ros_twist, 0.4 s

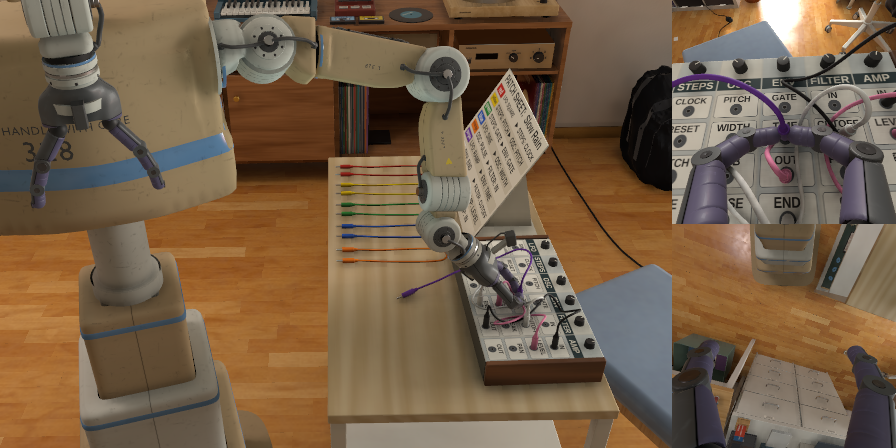R 284 11 1239, 0 0 -100, 0 100 0, 126, tips 0 -74 146, 0 74 147. L 190 712 810, 17 70 -70, 97 -25 -2, 5, tips 0 11 130, 0 -10 131. Base. Camera 1145 78 1732, -79 22 -57, 28 96 -2

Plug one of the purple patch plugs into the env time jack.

right_twist: {linear: {x: 0.000, y: 0.000, z: 0.000}, angular: {x: 0.00, y: 0.00, z: 0.00}}
right_gripper: {position: 0.126}
right_thumb: {thumb_x: 0.000, thumb_y: 0.000, thumb_z: 0.000}
right_index: {index_x: 0.000, index_y: 0.000, index_z: 0.000}
left_twist: {linear: {x: -0.001, y: -0.001, z: -0.016}, angular: {x: 0.00, y: 0.00, z: 0.00}}
left_gripper: {position: 0.000}
left_thumb: {thumb_x: 0.000, thumb_y: -0.006, thumb_z: -0.006}
left_index: {index_x: 0.000, index_y: 0.007, index_z: -0.011}
cmd_vel: {linear: {x: 0.000, y: 0.000}, angular: {z: 0.000}}
